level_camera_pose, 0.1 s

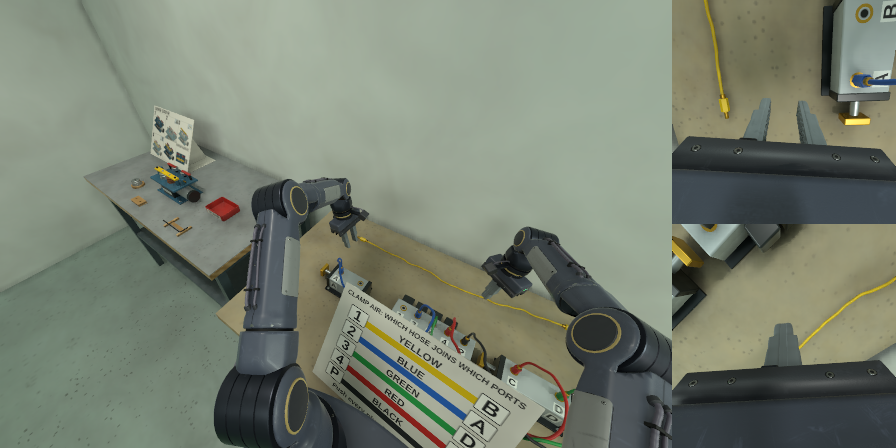R 454 677 423, -13 99 -1, -35 -4 94, 0. L 54 681 648, 23 97 -9, -68 9 -73, 30. Base. Camera 795, 0 68 74, 100 0 0
R614669356487599499465496594000 L514670412523597491432509427030 B500500500

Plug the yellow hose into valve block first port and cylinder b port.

R622670357503600504465497594000 L518671415513599502430511429030
